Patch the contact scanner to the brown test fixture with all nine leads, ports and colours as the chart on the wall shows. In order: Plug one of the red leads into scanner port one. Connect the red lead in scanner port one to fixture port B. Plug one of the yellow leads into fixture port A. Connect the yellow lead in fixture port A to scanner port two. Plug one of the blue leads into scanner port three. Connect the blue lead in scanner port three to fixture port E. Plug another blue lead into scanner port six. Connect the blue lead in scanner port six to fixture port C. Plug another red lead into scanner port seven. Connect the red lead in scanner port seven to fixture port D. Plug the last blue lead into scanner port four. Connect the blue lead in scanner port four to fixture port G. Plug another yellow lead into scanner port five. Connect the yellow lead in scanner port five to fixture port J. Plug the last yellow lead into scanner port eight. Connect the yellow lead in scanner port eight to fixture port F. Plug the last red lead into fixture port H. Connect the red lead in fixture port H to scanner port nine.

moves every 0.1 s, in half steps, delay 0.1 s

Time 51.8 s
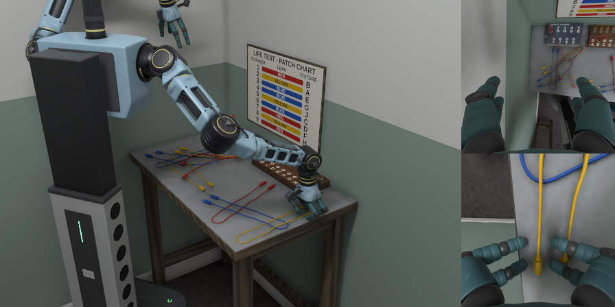C526 R560717574505600503443500582030t519477609i519523609m481523609r481477609e489632553 L444591696509596527559517421112t519566631i519434631m481434631r481566631e364532661

R498480500
R498462498
R498450498
R498448498
R498458500
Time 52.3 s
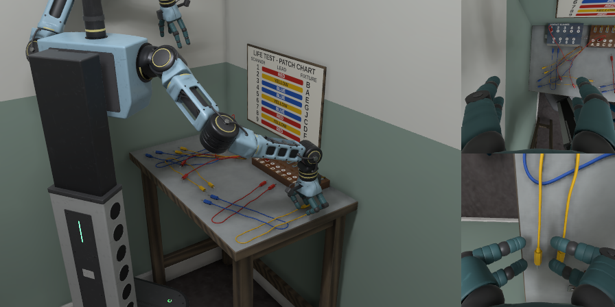C526 R560711574505600503443500582030t519477609i519523609m481523609r481477609e488630551 L444591696509596527559517421112t519566631i519434631m481434631r481566631e364532661

R498470500
R498482500
hold
hold
hold
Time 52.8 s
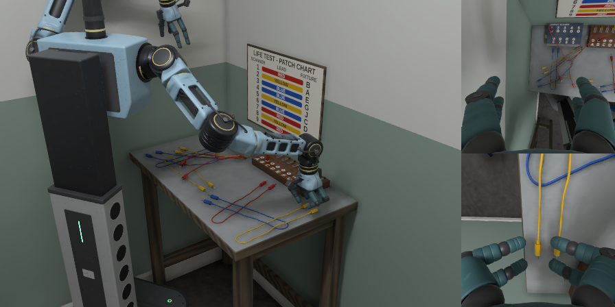C526 R560707574505600503443500582030t519477609i519523609m481523609r481477609e488629549 L444591696509596527559517421112t519566631i519434631m481434631r481566631e365532661

hold
hold
hold
R496498500
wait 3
R498520500502506498500t500505500i500495500m500495500r500505500
R498540500504510498500
R498554500504512496500t500505500i500495500m500495500r500505500
R498552500502510496500t500505500i500495500m500495500r500505500
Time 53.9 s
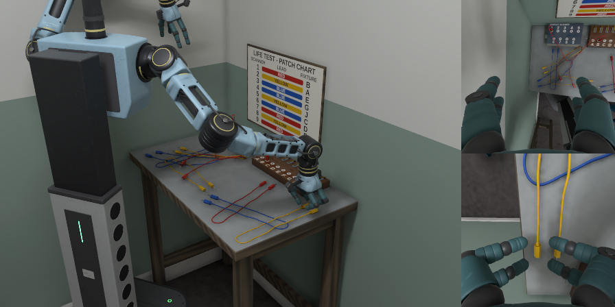C526 R560709575505600504445500583024t519480609i519520609m481520609r481480609e488630550 L444591696509596527559517421112t519566631i519434631m481434631r481566631e364532661

R496540498t500505500i500495500m500495500r500505500
R496528498t500505500i500495500m500495500r500505500
Rt500505500i500495500m500495500r500505500
Rt500505500i500495500m500495500r500505500
Rt500505500i500495500m500495500r500505500
